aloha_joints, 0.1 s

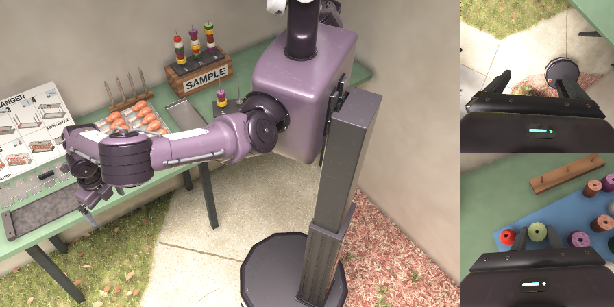R joints 50 68 -118 64 3 -27 -37, 413 -670 28, 46 -54 -70, -77 -64 0, 40. L joints -39 122 17 100 -59 20 121, 451 429 293, 0 0 -100, 0 -100 0, 110. Torso joints 947. Base. Camera -237 761 1245, 37 -54 -76, -86 -50 -7
[-0.685, 2.132, 0.295, 1.739, -1.038, 0.344, 2.109, 1.00, 0.868, 1.189, -2.066, 1.115, 0.054, -0.478, -0.652, 0.36, 0.947, 0.000, 0.000, 0.000]

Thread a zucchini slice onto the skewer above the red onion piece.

[-0.685, 2.132, 0.295, 1.739, -1.038, 0.344, 2.108, 1.00, 0.877, 1.201, -2.065, 1.131, 0.050, -0.482, -0.660, 0.30, 0.947, 0.000, 0.000, 0.000]
